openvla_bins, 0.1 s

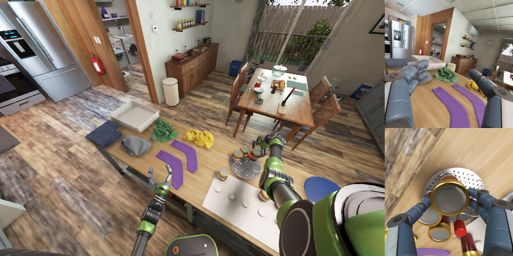R 499 181 994, 0 71 71, 29 68 -68, 64, tips 0 -39 145, 12 42 147, -12 42 147. L -197 244 770, -26 -80 55, 96 -25 9, 76, tips 0 47 145, 12 -46 147, -12 -47 147. Base. Camera 1834, 0 -70 -71

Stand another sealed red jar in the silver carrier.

128 131 131 128 128 128 100 128 128 128 128 128 128 128 128 128 128 128 128 128 128 128 155 128 128 128 128 128 128 128 128 128 128 128 128
